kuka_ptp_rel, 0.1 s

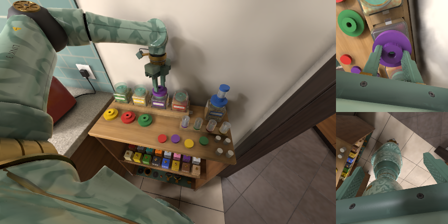R joints 160 74 -110 124 -116 151 -159, 299 -340 323, 0 -1 -100, -49 -87 1, 110. L joints 123 45 -118 93 136 -96 149, 525 277 145, 0 0 -100, 98 -21 0, 36. Torso joints 309. Base. Head 27 48. Camera 147 36 463, 59 31 -74, 46 -89 0

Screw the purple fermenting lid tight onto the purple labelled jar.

R: PTP_REL {A1 0.09, A2 0.07, A3 -0.03, A4 0.05, A5 -0.06, A6 0.09, A7 -0.08}
L: PTP_REL {A1 -1.53, A2 0.54, A3 2.38, A4 0.16, A5 -0.54, A6 -1.65, A7 -10.10}
L: GRIP(30.1)
